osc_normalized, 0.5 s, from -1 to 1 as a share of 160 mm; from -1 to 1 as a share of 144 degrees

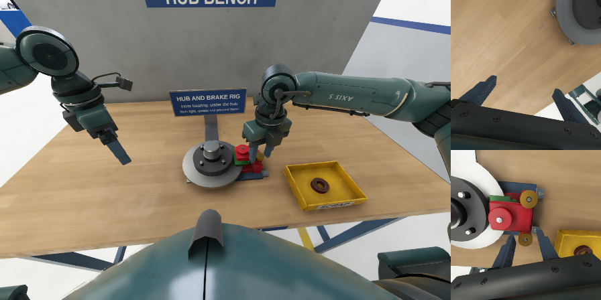R 397 -136 83, 1 0 -100, 31 -95 0, 41. L 410 245 142, 0 0 -100, -81 -58 0, 110. Base. Head -5 46. Camera 109 -7 415, 69 -6 -72, -9 -100 0

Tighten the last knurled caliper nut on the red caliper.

[-0.003, 0.000, 0.000, -0.004, -0.001, 0.416, 0.25, 0.000, 0.000, 0.000, 0.000, 0.000, 0.000, -0.99, 0.000, 0.000, 0.000, 0.000, 0.000]
